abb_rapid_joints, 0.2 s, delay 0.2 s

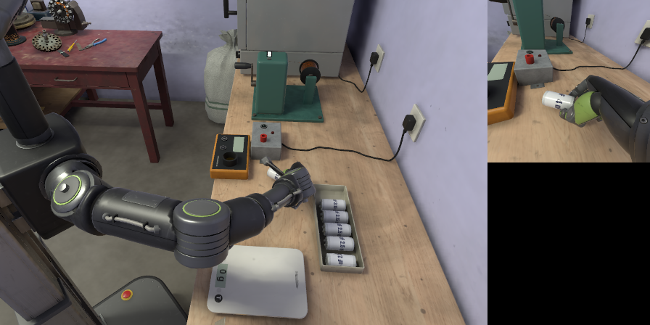R joints 115 67 44 84 -33 -32 -13, 565 -226 36, -5 56 -83, 100 8 0, 14, tips 16 35 112, 17 79 113, 7 49 66, -12 46 60, -25 44 54. Torso joints 747. Camera 35 -656 718, 48 56 -67, 75 -66 0
MoveAbsJ [114.5,67.0,44.0,84.4,-32.6,-32.0,-13.2], vmax, fine, tool0;
g_MoveTo 13.6;
Set_thumb [16.4,34.6,112.5];
Set_index [17.0,79.4,113.0];
Set_middle [6.6,49.4,65.6];
Set_ring [-12.1,46.2,59.6];
Set_little [-25.2,43.8,54.4];
Set_torso [747.4];

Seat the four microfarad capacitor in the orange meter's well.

MoveAbsJ [120.5,67.7,42.0,85.9,-35.6,-34.6,-8.6], vmax, fine, tool0;
g_MoveTo 0.0;
Set_thumb [17.2,39.8,111.1];
Set_index [17.7,74.1,112.9];
Set_middle [6.6,49.6,63.6];
Set_ring [-12.1,46.1,57.9];
Set_little [-25.1,43.8,53.5];
